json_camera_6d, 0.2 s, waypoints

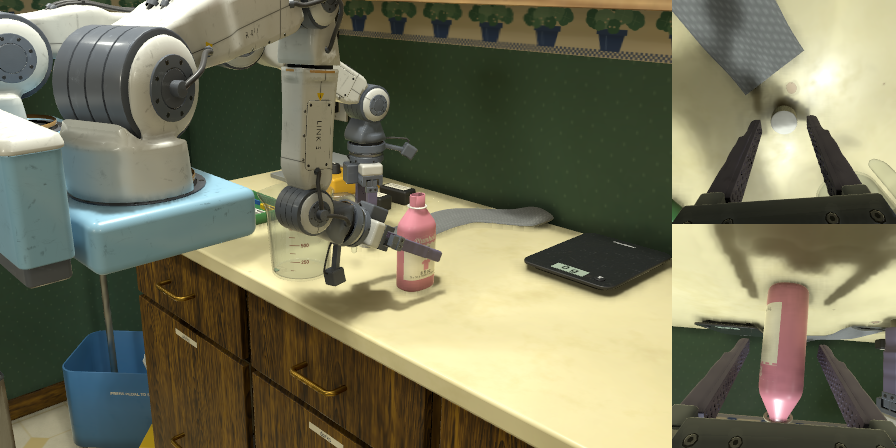R 127 38 1202, 70 24 67, -62 -25 74, 80. L 57 13 1401, 1 95 32, 25 31 -92, 53. Camera 1399, -1 -95 -33
{"right": {"position": [0.127, 0.038, 1.202], "rotation": [-0.346, 0.938, 0.029, -0.620, -0.252, 0.743], "gripper": 0.080}, "left": {"position": [0.057, 0.013, 1.401], "rotation": [0.967, -0.088, 0.239, 0.255, 0.312, -0.915], "gripper": 0.053}}

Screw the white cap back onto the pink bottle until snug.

{"right": {"position": [0.142, 0.042, 1.216], "rotation": [-0.347, 0.937, 0.029, -0.621, -0.252, 0.742], "gripper": 0.080}, "left": {"position": [0.057, 0.024, 1.405], "rotation": [0.967, -0.090, 0.240, 0.256, 0.313, -0.915], "gripper": 0.053}}
